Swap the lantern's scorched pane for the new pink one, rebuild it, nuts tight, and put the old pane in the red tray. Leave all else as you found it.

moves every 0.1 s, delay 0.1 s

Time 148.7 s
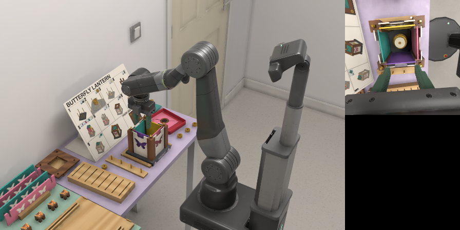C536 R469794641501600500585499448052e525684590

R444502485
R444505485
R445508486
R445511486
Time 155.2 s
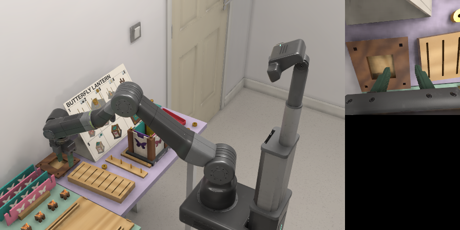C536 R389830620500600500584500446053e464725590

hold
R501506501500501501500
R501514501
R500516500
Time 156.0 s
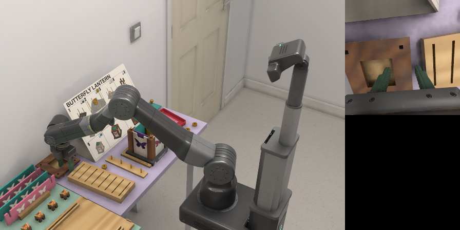C536 R389838620500600500584500446053e462729591

R501499500500500500460
R501499500500500500460
R501499500500500500460
hold
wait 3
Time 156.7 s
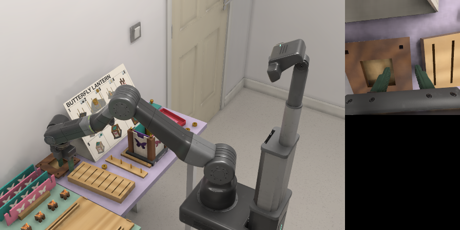C536 R389838620500600500584500446042e462729591

R501499501500500500464
hold
hold
R502499500
hold
hold
R501499500
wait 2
R501489500
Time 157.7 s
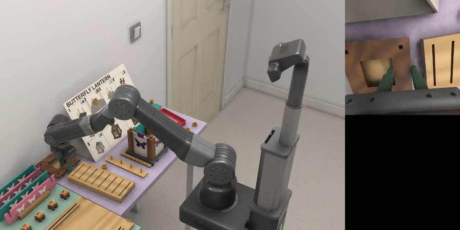C536 R389838620500600500584500446036e462729591

R501477500
R501463500
R502452500
R501443500
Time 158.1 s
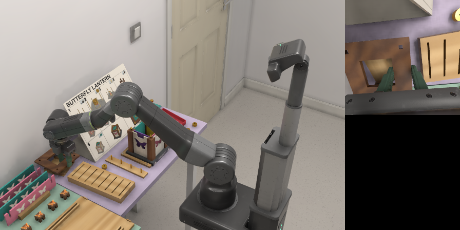C536 R389829620500600500584500446036e465724590

R502439500
R501438500500499500500
R502438500
R503439500
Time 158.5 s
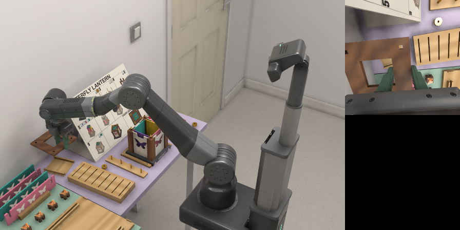C536 R389803620500600500584500446036e472715589

R506439501
R514442504
R525447507
R540461510
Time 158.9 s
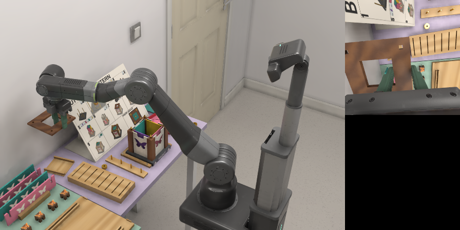C536 R392776621500600500584500446036e479708588

R553478512
R558495514
R559507515
R558514514
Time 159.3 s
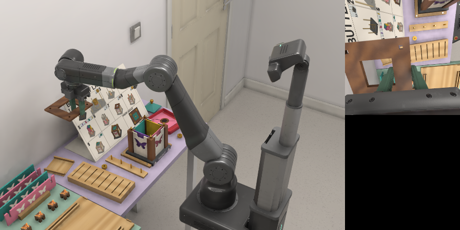C536 R412766626499600500584500446036e497695589

R558516514
R558516514
R557516514501499500500
R557517514
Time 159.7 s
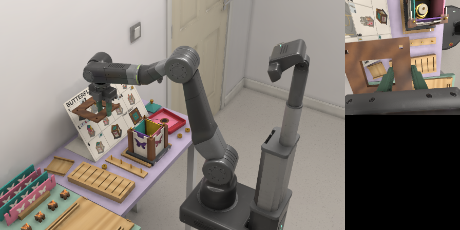C536 R438773633500600500584500446036e515687588

R557517513
R557518513
R557519513
R555523513
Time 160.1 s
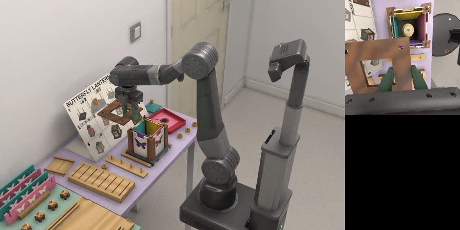C536 R463781639499600500585501447036e529683587

R551527512
R541532510
R529533507
R515524504
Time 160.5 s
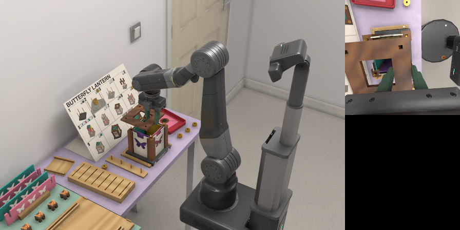C536 R484793645499600500585501447036e535682587

R504511501
R500504499
hold
hold
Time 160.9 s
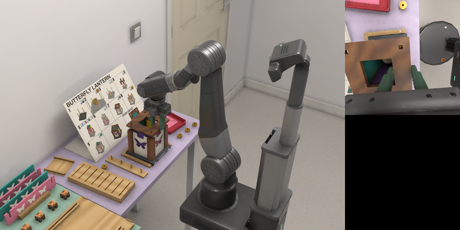C536 R488800646500600500585500447036e533683590

hold
R500499500
hold
R499499499
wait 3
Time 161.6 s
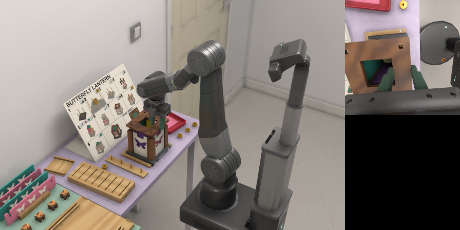C536 R488800646500600500585500447036e532683590

R500501500
R500502500
R500504499
R500505499
R500505500
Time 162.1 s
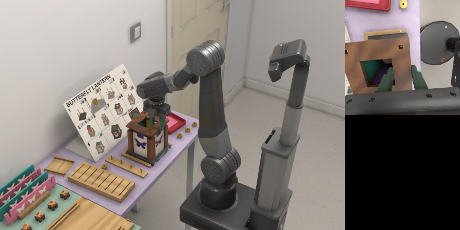C536 R488801646500600500585500447036e532683590

R501504500
R501504499
R500505499
R500505500
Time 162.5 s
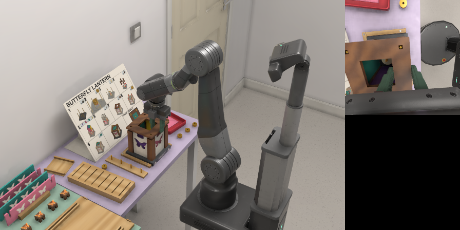C536 R488804646500600500585500447036e530683591

R500505500
R501504499
R501502499
hold
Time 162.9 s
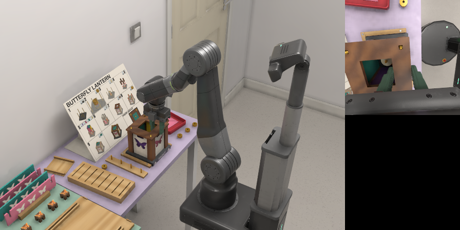C536 R488806646500600500585500447036e529684592

hold
R500501499500500500516
hold
hold
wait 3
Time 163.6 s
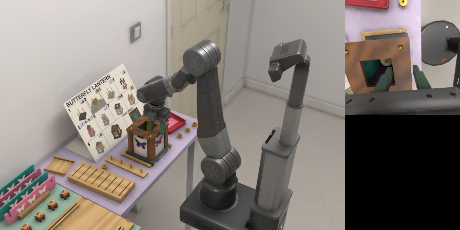C536 R488806646500600500585500447052e529684593

R501495500500500500488
R501484500
R504474503500495500500
R511469512500484500500
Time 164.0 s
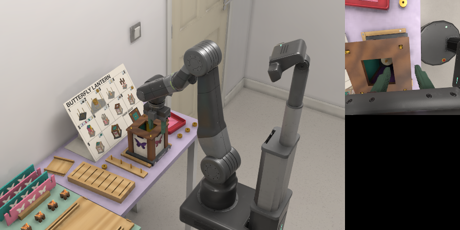C536 R488803646500600500585500447052e531683591

R519472524500474500500
R527481534500469500500
R532493540500467500500
R533509541501466499500
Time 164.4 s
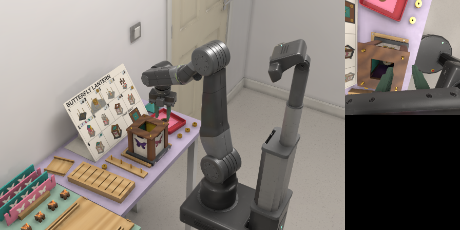C536 R495792656499600500598501479040e536682590

R530523537501465499500
R525535531501465499500
R520544525501466500500
R515551518501466500500
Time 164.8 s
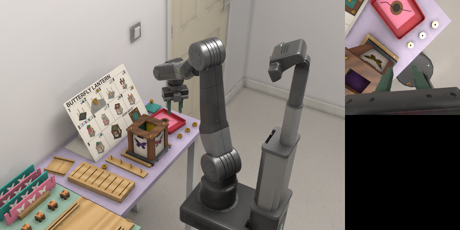C536 R508801672499600500595501532040e533685603

R510554512501466499500
R506554507501467499500
R504549503501471500500
R502537500501482500500
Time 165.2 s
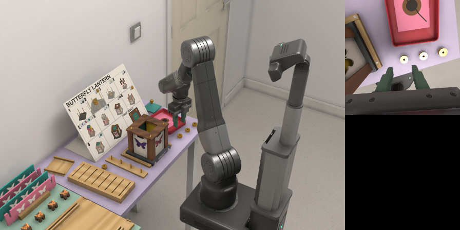C536 R513824679500600500567501574040e526693621

R501523499500492500500
R500510498500497500500
hold
hold
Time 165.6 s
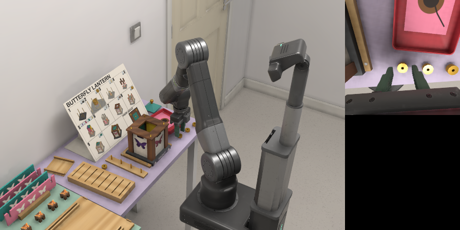C536 R513835679500600499553501585040e522699629

hold
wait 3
R500499498
hold
hold
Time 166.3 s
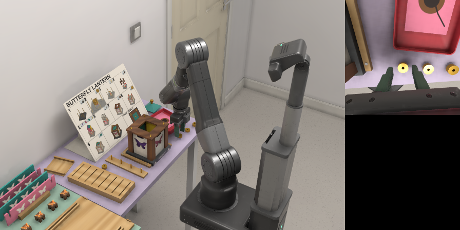C536 R513835679500600500553501585040e522699629

hold
R501510500
R501518500501500500460
R501513500
hold
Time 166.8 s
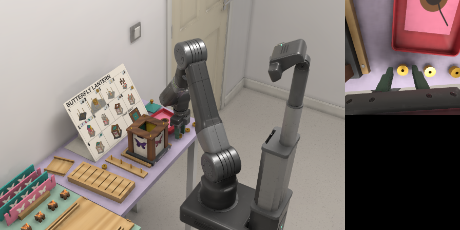C536 R513839679500600500553500585040e520701632

R500499499500500500500
hold
hold
hold
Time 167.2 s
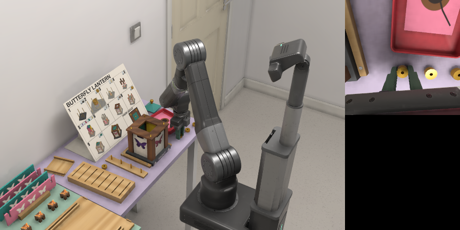C536 R513840679500600500553500585022e520702633

hold
R500492499
R500482499500496500500
R501468499500480500500
R501456498500463500500
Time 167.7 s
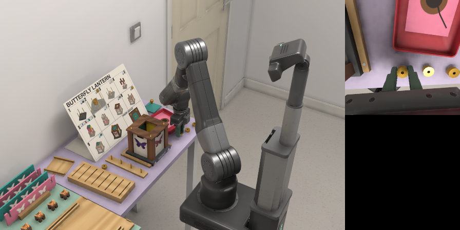C536 R513835679500600500547500588022e521700630

R500447498500453500500
R499444497500448499500
R496445493500446499500
R490448486500446500500
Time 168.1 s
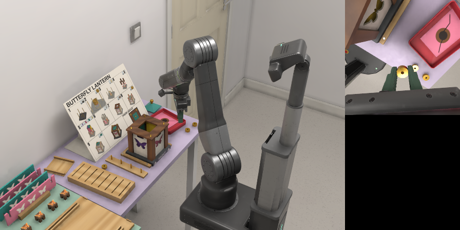C536 R513812679500600500476500597022e529690616

R482456474500446500500
R474466464500446500500
R470476459500446500500
R468482456499446500500
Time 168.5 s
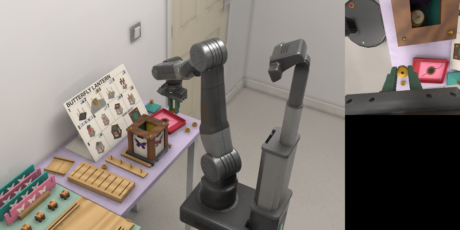C536 R504794666500600501412500547022e535684598

R467484455499447500500
R467487454499447501500
R467493454499447501500
R469500457500450500500
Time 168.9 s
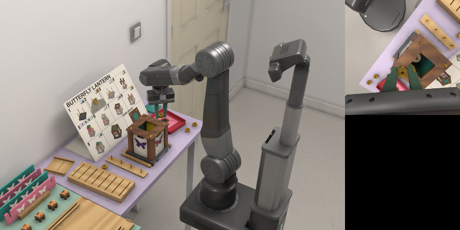C536 R490788646500600500405500468022e539681585

R477509469500465500500
R486515482499482501500
R494512492499493501500
hold
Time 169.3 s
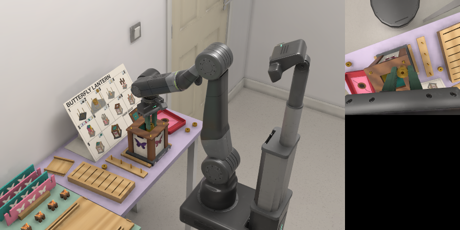C536 R482792635500600500429500430022e538681583

hold
R501500500500500500500
R500502500
R500508500
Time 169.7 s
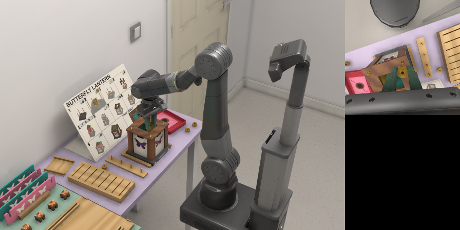C536 R482792634500600500429500429022e538681583

R500514500
R500517501
R500516501
R500512500
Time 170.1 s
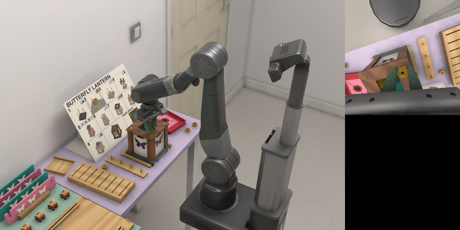C536 R481798635500600500429500429022e534682585

R500509500
R500507500
R500505500
R500503500
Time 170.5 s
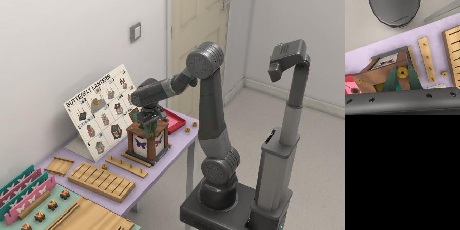C536 R481803635500600500429500429022e531682587

hold
hold
R500501500500524500500
R500501500500549500500
R500501500500558500500
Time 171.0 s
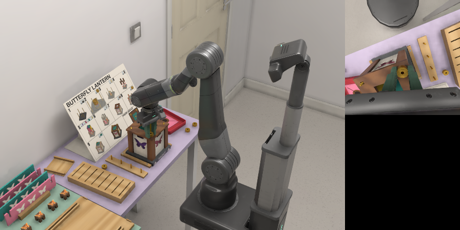C536 R481803635500600500420500440022e531682587

R500501500500558500500
R500502500500558500500
R500502500500559500500
R500502500500559500500
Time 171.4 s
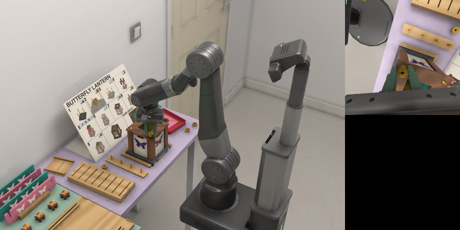C536 R481803635500600500403500523022e531682587

R500502500500559500500
R500502500500558500500
R500502500500558500500
R500502500500559500500
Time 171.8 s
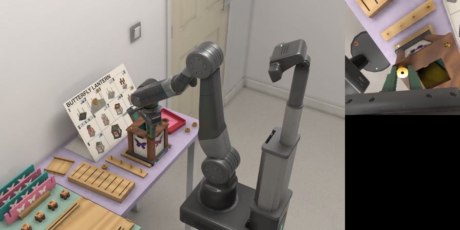C536 R481803635500600500457500590022e531682587

R500502500500559500500
R500502500500559500500
R500502500500559500500
R500502500500558500500
